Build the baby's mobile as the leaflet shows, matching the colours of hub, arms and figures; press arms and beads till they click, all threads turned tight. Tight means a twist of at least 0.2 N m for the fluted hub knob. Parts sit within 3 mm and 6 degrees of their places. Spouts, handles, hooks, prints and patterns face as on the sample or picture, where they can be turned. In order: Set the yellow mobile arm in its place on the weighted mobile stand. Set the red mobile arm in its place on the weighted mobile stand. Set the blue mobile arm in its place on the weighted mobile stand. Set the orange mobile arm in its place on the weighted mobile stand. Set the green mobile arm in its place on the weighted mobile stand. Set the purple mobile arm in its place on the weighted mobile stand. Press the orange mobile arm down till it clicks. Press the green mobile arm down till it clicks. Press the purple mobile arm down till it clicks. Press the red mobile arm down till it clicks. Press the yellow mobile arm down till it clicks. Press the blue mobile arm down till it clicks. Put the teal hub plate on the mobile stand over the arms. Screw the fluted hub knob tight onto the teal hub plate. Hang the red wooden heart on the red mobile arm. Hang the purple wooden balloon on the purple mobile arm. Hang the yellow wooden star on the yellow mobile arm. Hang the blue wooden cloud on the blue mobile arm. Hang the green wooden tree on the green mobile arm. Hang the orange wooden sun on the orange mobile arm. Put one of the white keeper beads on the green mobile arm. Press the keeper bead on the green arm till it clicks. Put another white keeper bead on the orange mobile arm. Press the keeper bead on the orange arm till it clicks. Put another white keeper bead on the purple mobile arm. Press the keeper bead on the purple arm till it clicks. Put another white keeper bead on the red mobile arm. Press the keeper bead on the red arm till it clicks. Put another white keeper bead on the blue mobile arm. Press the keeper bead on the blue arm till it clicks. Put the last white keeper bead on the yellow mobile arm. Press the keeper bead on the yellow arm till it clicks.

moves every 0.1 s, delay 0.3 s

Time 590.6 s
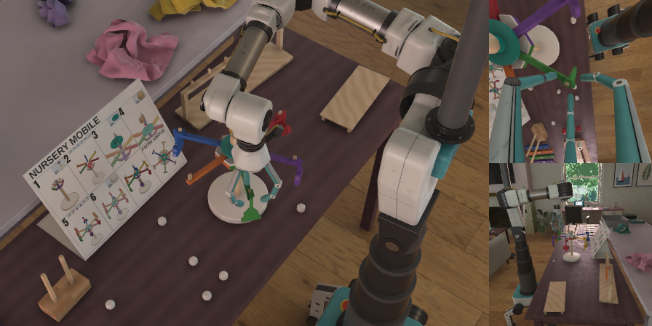C552 R505835486500600503522503402052t500461700i525515700m475515699e533746566

hold
Rt500502500
Rt500503499
hold
Rt500503500
Rt500504500
hold
hold
Rt500505500
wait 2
Rt500505500
hold
Rt500506499
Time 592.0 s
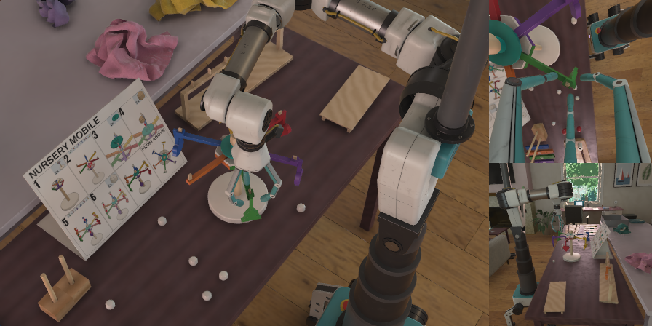C552 R505835486500600503522503402051t500463700i525515700m475515699e533746566

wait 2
R500494498
R500487498t500503500
R500479498t500500501
R501475500t500502500e506484505
R503474508500499500500i496498499m504498499
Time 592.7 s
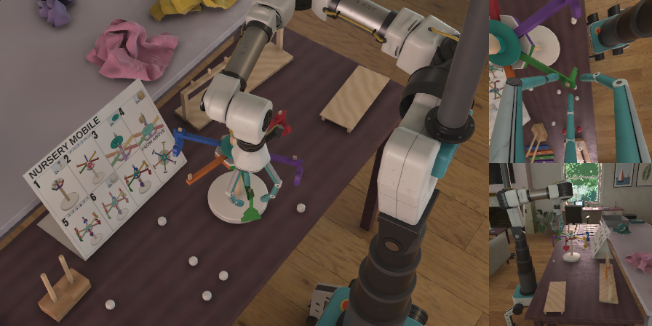C552 R505835486500600503522503402049t500466699i525515700m475515699e533746565

R504476520500498500500t500502500i501500500m499500500
R507481538500496500500
R510486554500494500500
R512490564501493500500
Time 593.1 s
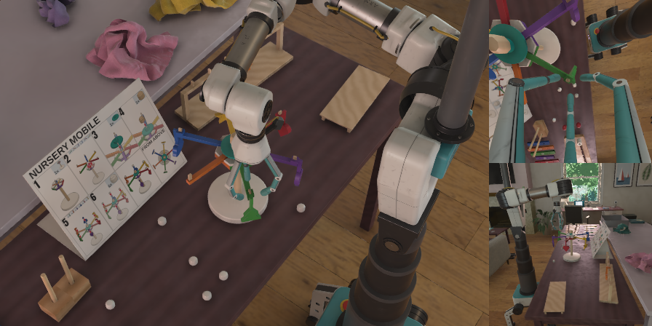C552 R505828486500600503522503402045t500470699i525514699m475514699e535741567

R513491568501493500500
R513492568501492500500
R513492569501492500500
R512492568501492500500
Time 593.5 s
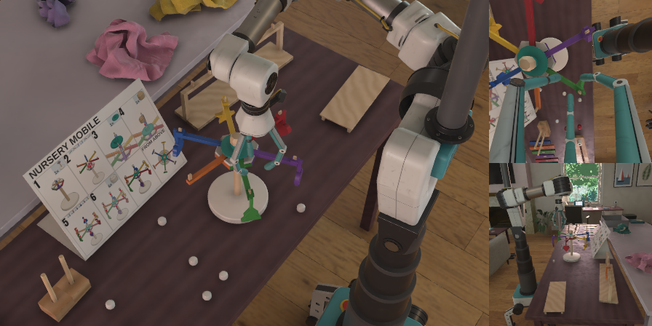C552 R507823499500600502527502404046t500470699i526515699m474515699e548739580

R512492569501493500500e562503530
R511493569501493500500e562503526
R509495569501493500500
R506498569501492500500
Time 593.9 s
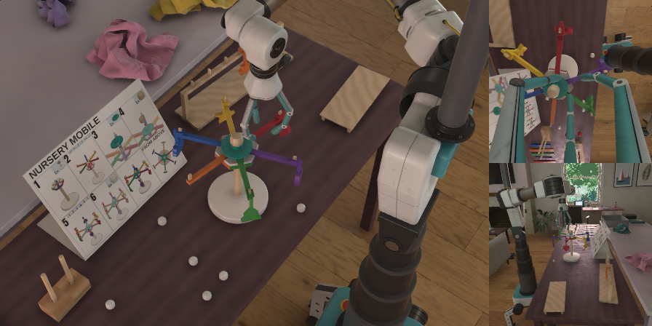C552 R512820526499600503536503407046t500470699i526515699m474515699e568741594

R503501569501492500500
R499505569501492500500
R496509569501492500500
R492513568501492500500
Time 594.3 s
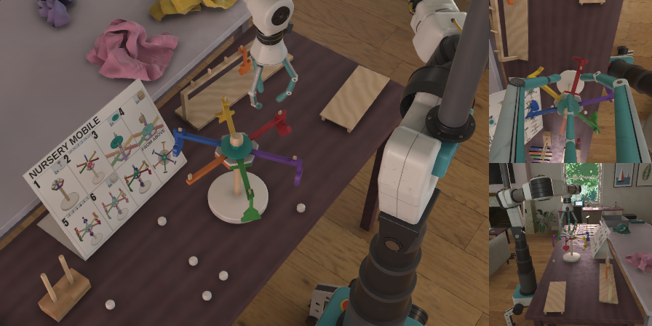C552 R516818550499600503544503410046t500470699i526515699m474515699e588742601

R489516568501492501500e517509503
R487518566501493501500e510508502
R487519566502493501500
R486519565502492501500
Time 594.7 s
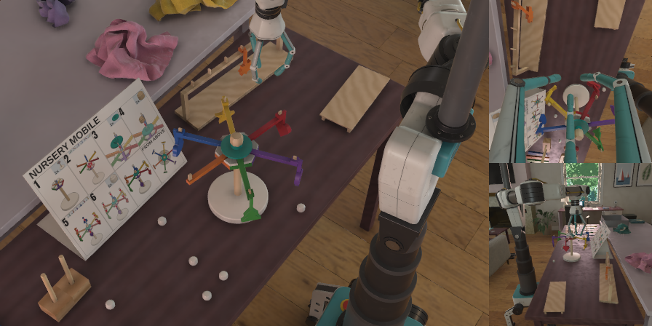C552 R515821574499600502553503415046t500470699i526515699m474515699e599746604

R485520565502492500500
R485520565501492501500
R485520565501493501500
R486520565501493501500
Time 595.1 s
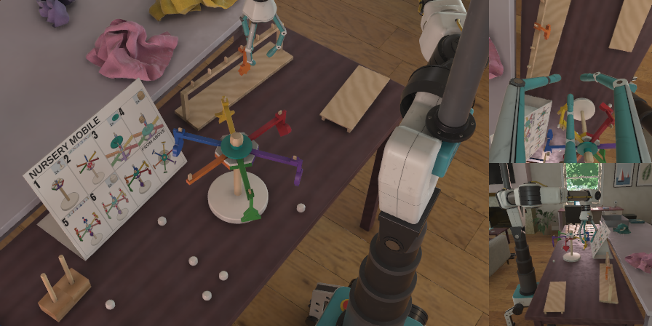C552 R510828598498600503560503420046t500470699i526515699m474515699e600749604

R486522562502493501500
R488528551502494501500
R490534537502495501500
R494532520
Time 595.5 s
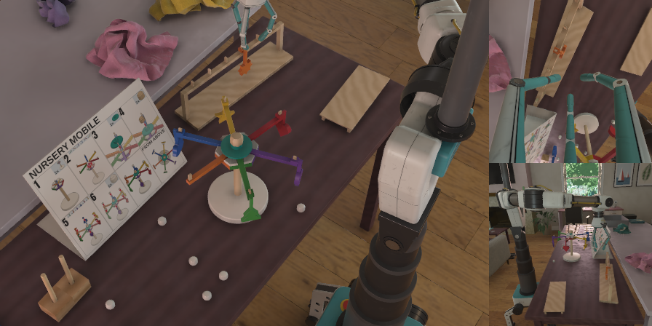C552 R505835620497600502567503426046t500470699i526515699m474515699e595753604

R497525509
R499514501
hold
R501501498
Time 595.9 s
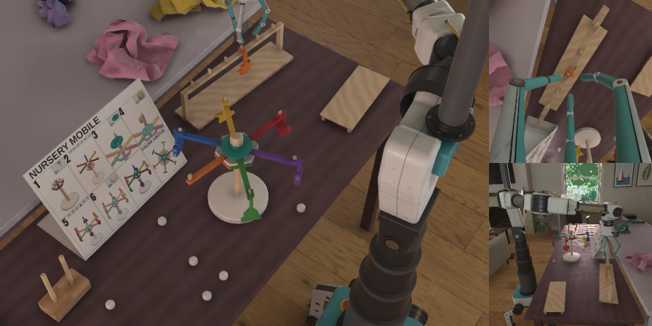C552 R502845635497600503571504430047t500470699i526515699m474515699e587759602

hold
hold
hold
hold
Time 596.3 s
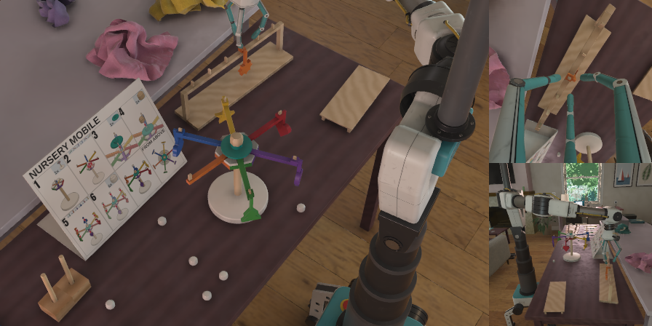C552 R501850636496600504571505430047t500470699i526515699m474515699e586761602

hold
R501497498
hold
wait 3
R501506497
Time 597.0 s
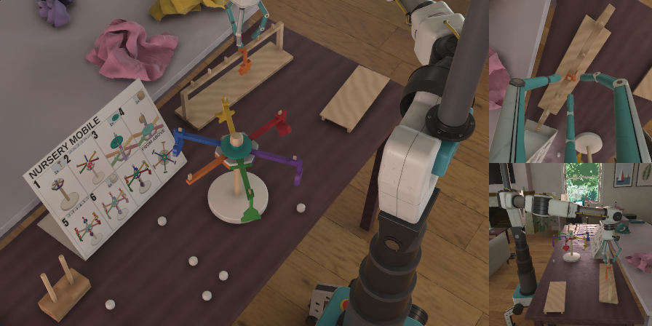C552 R502850636496600504571505430047t500470699i526515699m474515699e587760602

R501513496499501499500
R501521496
R500524497
R501523498
R501519498
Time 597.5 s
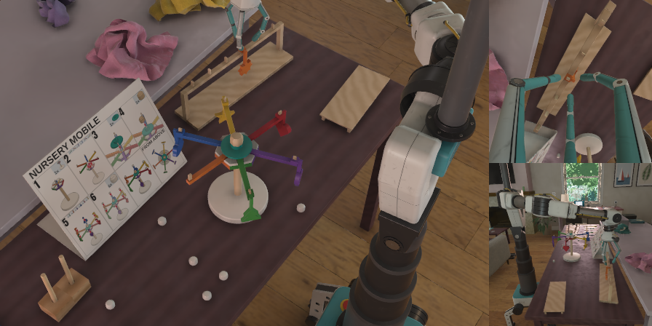C552 R502853636497600503571504430047t500470699i526515699m474515699e586761602

R500511499
R500505498
hold
Rt500503500i498499500m502499500
